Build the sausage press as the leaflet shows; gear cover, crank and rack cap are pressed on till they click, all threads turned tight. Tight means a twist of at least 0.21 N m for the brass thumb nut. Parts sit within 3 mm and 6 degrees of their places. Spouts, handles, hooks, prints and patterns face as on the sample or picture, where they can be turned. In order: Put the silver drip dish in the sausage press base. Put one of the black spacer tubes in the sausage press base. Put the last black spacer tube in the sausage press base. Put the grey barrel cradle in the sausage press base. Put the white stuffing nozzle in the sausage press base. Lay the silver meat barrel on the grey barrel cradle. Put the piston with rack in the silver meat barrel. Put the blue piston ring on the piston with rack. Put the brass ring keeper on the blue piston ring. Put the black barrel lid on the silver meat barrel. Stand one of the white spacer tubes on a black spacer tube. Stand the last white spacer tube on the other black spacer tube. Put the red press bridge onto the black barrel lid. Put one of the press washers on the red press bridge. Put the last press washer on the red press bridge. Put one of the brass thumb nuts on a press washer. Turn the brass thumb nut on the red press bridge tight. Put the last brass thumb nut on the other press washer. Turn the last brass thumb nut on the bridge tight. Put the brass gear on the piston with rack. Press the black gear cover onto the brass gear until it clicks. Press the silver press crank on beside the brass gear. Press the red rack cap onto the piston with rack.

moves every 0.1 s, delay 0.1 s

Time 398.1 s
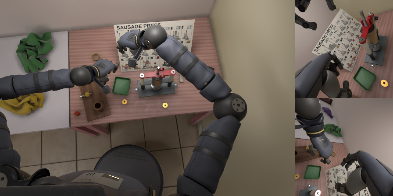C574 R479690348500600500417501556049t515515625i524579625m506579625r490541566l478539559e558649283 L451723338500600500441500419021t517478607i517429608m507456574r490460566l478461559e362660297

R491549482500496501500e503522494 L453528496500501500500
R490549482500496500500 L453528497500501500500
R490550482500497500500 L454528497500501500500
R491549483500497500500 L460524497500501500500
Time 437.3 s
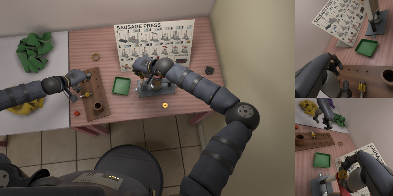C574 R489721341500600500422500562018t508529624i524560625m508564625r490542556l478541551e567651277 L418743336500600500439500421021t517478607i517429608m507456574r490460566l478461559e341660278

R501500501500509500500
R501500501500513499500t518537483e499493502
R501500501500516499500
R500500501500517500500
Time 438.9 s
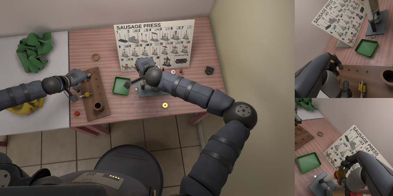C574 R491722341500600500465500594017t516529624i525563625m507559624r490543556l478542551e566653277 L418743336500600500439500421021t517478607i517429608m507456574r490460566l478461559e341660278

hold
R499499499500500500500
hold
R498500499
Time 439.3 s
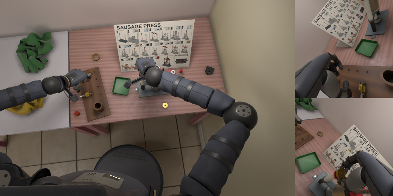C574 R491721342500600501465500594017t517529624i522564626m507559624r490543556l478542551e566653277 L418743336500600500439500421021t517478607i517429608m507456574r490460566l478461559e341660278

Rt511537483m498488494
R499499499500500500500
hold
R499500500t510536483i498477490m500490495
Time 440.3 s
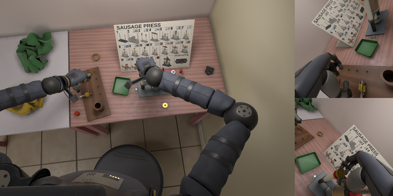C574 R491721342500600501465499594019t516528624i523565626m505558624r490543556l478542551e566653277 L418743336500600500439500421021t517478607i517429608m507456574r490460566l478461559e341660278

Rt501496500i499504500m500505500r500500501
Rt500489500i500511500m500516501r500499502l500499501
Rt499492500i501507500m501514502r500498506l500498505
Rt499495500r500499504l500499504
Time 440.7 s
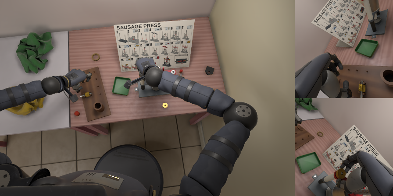C574 R491721341500600501465499594037t516520625i522574626m505569624r490542557l478541551e566653277 L418743336500600500439500421021t517478607i517429608m507456574r490460566l478461559e341660278

Rt499500500r500499506l501499506
Rr500499505
R498500499r500499505l501499504
R496500498499501500500r500500502l500500502
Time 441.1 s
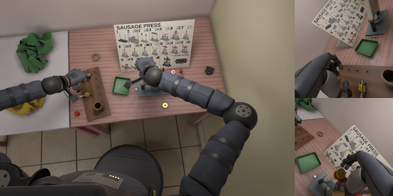C574 R491721342500600501465500594042t515518625i523576626m506575625r490540563l479539557e566653277 L418743336500600500439500421021t517478607i517429608m507456574r490460566l478461559e341660278

hold
R499499500
R500498500r500500501
R500496500
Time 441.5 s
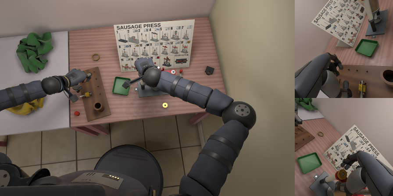C574 R490721341500600500466500594042t515518625i523576626m506575625r490540565l479539559e565653278 L418743336500600500439500421021t517478607i517429608m507456574r490460566l478461559e341660278

R500494500
R500492500
R500491500
R500492500
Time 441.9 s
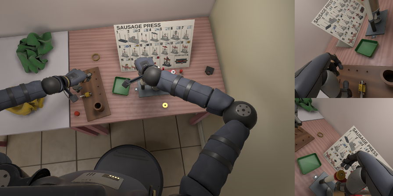C574 R490719341500600500466500594042t515518625i523576626m506575625r490540566l479539559e566651278 L418743336500600500439500421021t517478607i517429608m507456574r490460566l478461559e341660278

hold
hold
R501498499m501501500
R501493498t500497500i501503500m501504500
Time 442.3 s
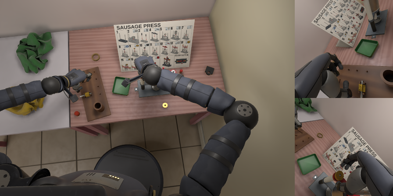C574 R490717341500600500466500594042t515518625i523576626m506575625r490540566l479539559e566651278 L418743336500600500439500421021t517478607i517429608m507456574r490460566l478461559e341660278

R503488494m500504500
R509491481500499500500t500497500
R516497468e522496482
R522504458500498500500e530499473
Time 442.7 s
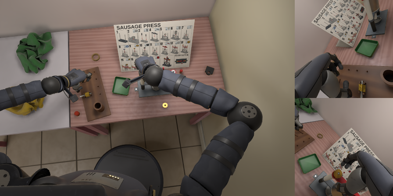C574 R491714338501600500465500594048t515515625i524578626m506579626r490540566l479539559e569649275 L418743336500600500439500421021t517478607i517429608m507456574r490460566l478461559e341660278

R524509455e531502469
R526521459499498501500
R525532469499497500500
R523543483499497500500
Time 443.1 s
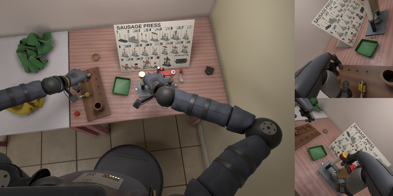C574 R502720318500600500462500593049t515515625i524578626m506579625r490540566l479539559e583652260 L418743336500600500439500421021t517478607i517429608m507456574r490460566l478461559e341660278

R520549494500498500500
R519552500500498500500e501521491
R517552501500498500500e498519495
R517551501500498500500
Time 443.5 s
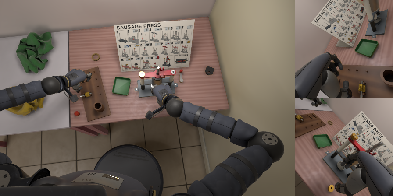C574 R511741315500600500459500591049t515515625i524578626m506579625r490540566l479539559e584661255 L418743336500600500439500421021t517478607i517429608m507456574r490460566l478461559e341660278

R517549501500498500500
R515543501500498500500
R512535501
R509525501501499500500
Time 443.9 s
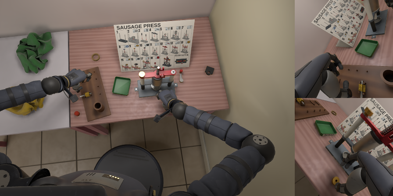C574 R517759316500600499457501590049t515515625i524578626m506579625r490540566l479539559e583668254 L418743336500600500439500421021t517478607i517429608m507456574r490460566l478461559e341660278

R505516500
R502507500
R500501500500500500500
R500499501
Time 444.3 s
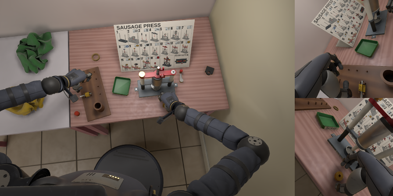C574 R520766316500600500456500590049t515515625i524578626m506579625r490540566l479539559e582672253 L418743336500600500439500421021t517478607i517429608m507456574r490460566l478461559e341660278

hold
R500501500t500505500i500495500m500496500
R500506500t500506500i500494500m500495500
R501511501t500506500i500493500m500495500
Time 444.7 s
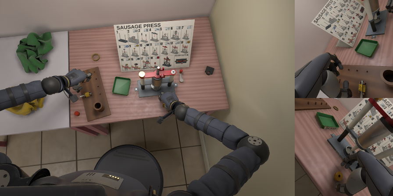C574 R520767316500600500456500590045t515517625i524576626m506577625r490540566l479539559e581672253 L418743336500600500439500421021t517478607i517429608m507456574r490460566l478461559e341660278

R501513500t500505500i500493500m500495500
R500511500t500504500i500493500m500495500
R500506500t500504500i500493500m500495500
Rt500505500i500493500m500495500
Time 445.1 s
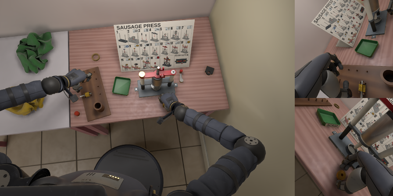C574 R520771316500600500456500590032t515522625i524568626m506571625r490540566l479539559e580675253 L418743336500600500439500421021t517478607i517429608m507456574r490460566l478461559e341660278

R500500500t500505500i500493500m500495500
Rt500505500i499493500m500495500
Rt500500499i499498499m500495500
Rm500495500
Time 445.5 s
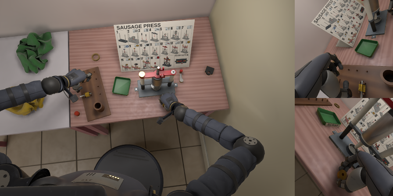C574 R520772316500600500456500590022t515526625i524561627m506565626r490540566l479539559e580675253 L418743336500600500439500421021t517478607i517429608m507456574r490460566l478461559e341660278

Rt501506498i499494498m500499499
Rt501515497i499490498m500497498r500500498l500500499
Rt501519496i499489497m500495497r500500497l501500497
hold
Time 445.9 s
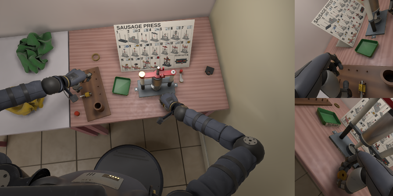C574 R520772316500600500456500590021t515525624i524560626m506563625r490540566l479539559e580675253 L418743336500600500439500421021t517478607i517429608m507456574r490460566l478461559e341660278

Rm500493497r500500497
R500499500t502517496r500500497l500500498
R500493500m500492497l500500498
R501485501t503518495r499500497l500500498e505487503
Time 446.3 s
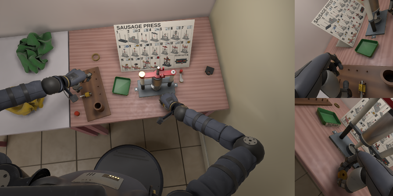C574 R520772316500600500456500590019t514527624i525559626m506563625r491540562l479539556e580675253 L418743336500600500439500421021t517478607i517429608m507456574r490460566l478461559e341660278

R504474503r499500497l500501498
R506465505500499500500l500501498
R508456507500498500500i497490497r500501497l500501498
R509451508t503520494i497489496m499491496l500501498
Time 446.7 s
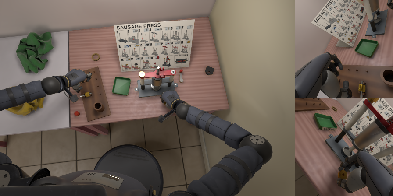C574 R521762317500600500455500589019t515527624i525559626m506563625r490540559l479540553e583667254 L418743336500600500439500421021t517478607i517429608m507456574r490460566l478461559e341660278

R509449508499498500500t503522493i497488496m499490496e510457501
R509449508499498500500r500501499l500501499e508456500
R509448509
R509449509500499500500r500502499
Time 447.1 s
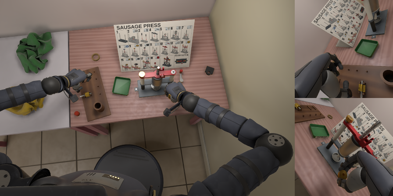C574 R526738321500600500453500588018t515528624i524559626m505563625r490541557l478542551e588646253 L418743336500600500439500421021t517478607i517429608m507456574r490460566l478461559e341660278

R508451513500498500500
R506454520499498500500
R501463531499498500500
R496473538e485484522
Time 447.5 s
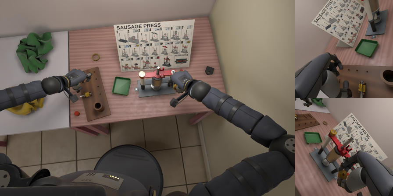C574 R529717328500600500451500587018t515528624i524559626m505563625r490543556l478542551e588635253 L418743336500600500439500421021t517478607i517429608m507456574r490460566l478461559e341660278

R495483538500499500500e483491524
R495488533e485495520
R497492522
R498494514
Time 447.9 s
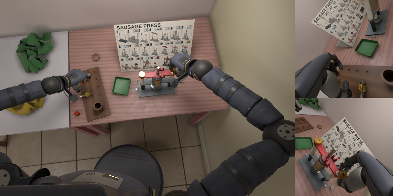C574 R527710343500600500449500586018t515528624i524559626m505563625r490543556l478542551e582632262 L418743336500600500439500421021t517478607i517429608m507456574r490460566l478461559e341660278

R499498506
hold
hold
hold
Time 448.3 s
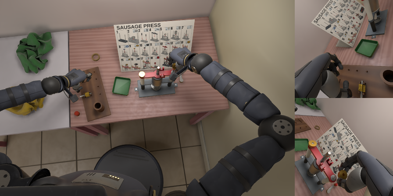C574 R527710346500600500449500586018t515528624i524559626m505563625r490543556l478542551e581633263 L418743336500600500439500421021t517478607i517429608m507456574r490460566l478461559e341660278

R500507499499500501500
R499514499499500503500
R499518499499500503500
R499516499499500502500
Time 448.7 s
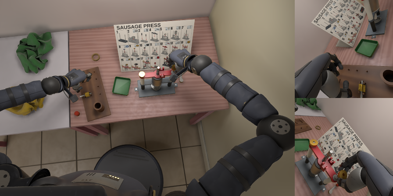C574 R526714345497600499449500586018t515528624i524559626m505563625r490543556l478542551e581636264 L418743336500600500439500421021t517478607i517429608m507456574r490460566l478461559e341660278

R499512500t502521494
R499509500500500501500
R500508500
R500508499500501500500
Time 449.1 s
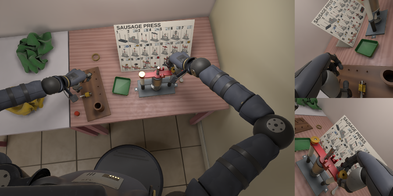C574 R526719345496600498449500586018t515527624i524559626m505563625r490543556l478542551e580638264 L418743336500600500439500421021t517478607i517429608m507456574r490460566l478461559e341660278

R500505500500507500500e497493503
R500503500500513500500
R500503500500517500500
R501502500499519499500
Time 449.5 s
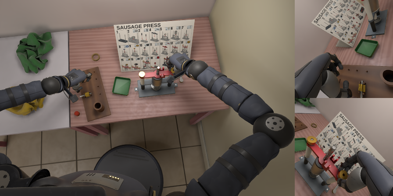C574 R526720345495600499464499593018t514527625i524558626m505563625r490543556l478542551e579636266 L418743336500600500439500421021t517478607i517429608m507456574r490460566l478461559e341660278

R501502500499519499500
R501502500500519500500
R501502500500519500500
R501502500500519500500
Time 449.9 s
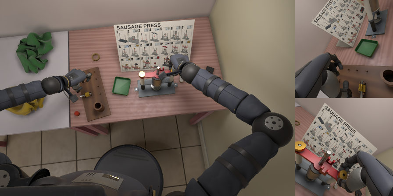C574 R526720345495600500487500599018t514527625i524558626m505563625r490543556l478542551e579637266 L418743336500600500439500421021t517478607i517429608m507456574r490460566l478461559e341660278

R501502500500515500500
R500502500500511500500
hold
hold
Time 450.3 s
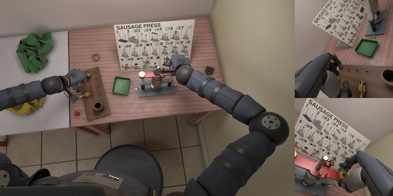C574 R526720346495600501506500600018t514527625i524558626m505563625r490543556l478542551e578639267 L418743336500600500439500421021t517478607i517429608m507456574r490460566l478461559e341660278

hold
Rt502511497i499495498m500495498
Rt501500500i500500501m500499500
Rt500499500i500502500m500501500
Rt500498500i500503500m500503500
Rt500497500i500504499m500504500
Rt500496500i500509499m500506500r500499502l500499501
R501500500t501498500i499509500m500503500r500497503l500500503
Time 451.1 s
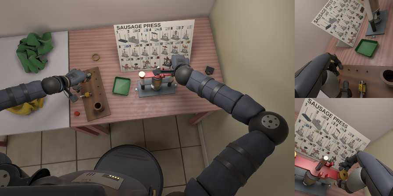C574 R526721346495600500506500600026t514524625i524562626m505567625r490543556l478542551e578640267 L418743336500600500439500421021t517478607i517429608m507456574r490460566l478461559e341660278

Rt501501500i499506500m501501500r500498506l500499504
Rr500499504l501497504
Rt501502500r500500503l501498505
Rr500500502
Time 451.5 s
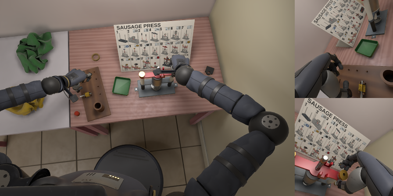C574 R526721346495600501506500600031t514524625i523569626m506569625r490540561l478539556e578640267 L418743336500600500439500421021t517478607i517429608m507456574r490460566l478461559e341660278

Rr500500502
R500500499500500498500r500500502l500500502
R501499499499500496500r500500502
R507499504499500496500r500500502e496494504
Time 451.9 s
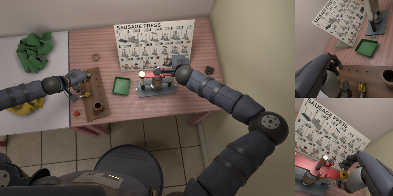C574 R526721345496600500507500600030t515524625i523569626m506569625r490540564l479539559e578640267 L418743336500600500439500421021t517478607i517429608m507456574r490460566l478461559e341660278

R517500513e497495503
R512500514
R494499506t500505499
R478500502
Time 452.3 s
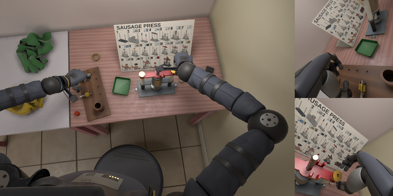C574 R531720349500600499507501600034t514520625i523569626m506569625r490540566l478539560e577638268 L418743336500600500439500421021t517478607i517429608m507456574r490460566l478461559e341660278

R471499507t504507499
R472498499501500500500t510509499
R479498478t512516499e503499497 L497501501
R498501470t505509499e512497488
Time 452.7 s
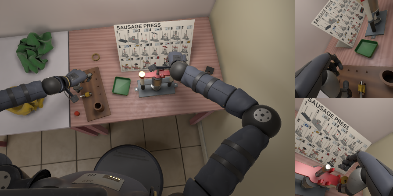C574 R522720349500600500507500600034t513520625i523569626m506569625r490540566l478539560e573639272 L418743336500600500439500421021t517478607i517429608m507456574r490460566l478461559e341660278

R521500482t499500500 L502499499
R534499493t498497501 L503498499
R541502493
R530503501t499498500m498488497
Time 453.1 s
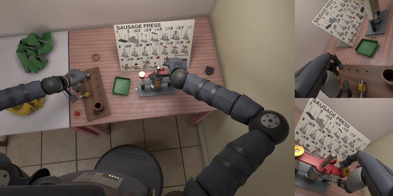C574 R526720342500600501506499600034t516527624i524572626m508579627r490540566l478539560e579638266 L417743336500600500439500420021t517478607i517429608m507456574r490460566l478461559e341660278

R511502522499501500500t499499500i498488498m499495499e491497510 L502499499
R491499531m500499500 L501499499
R477499518i500499500m500501500 L498501501
R472500506
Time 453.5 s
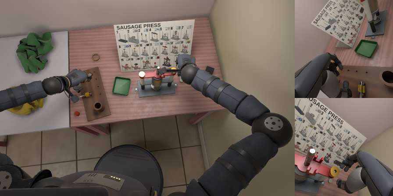C574 R531720349500600500507500600029t514524624i523568625m506568625r490540566l478539560e576638269 L418743336500600500439500421021t517478607i517429608m507456574r490460566l478461559e341661278

R471500505m500501500
R473499497t513507500 L499499499
R480499477t514515500
R498501470t505508499e515497486
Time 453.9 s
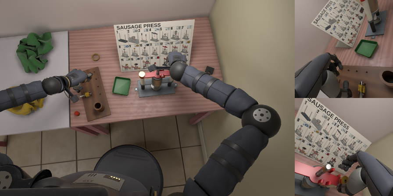C574 R522720349500600500507500600035t513519625i523569625m506569625r490540566l478539560e573639273 L418743335500600500439500421021t517478607i517429608m507456574r490460566l478461559e341661278

R520500483t499501500
R535499494 L503499498
R542502492
R531502500t499499500m498489497 L503499500
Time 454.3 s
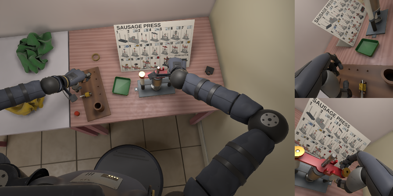C574 R525720342500600500506500600034t516526624i524571626m508578627r490540566l478539560e579638267 L417743336500600500439500420021t517478607i517429608m507456574r490460566l478461559e341660278

R512502522i498488498m499495499e491498510
R492500531i499493499m500499500e479499524
R477500518i500499500e482499519 L497501500
R472500506
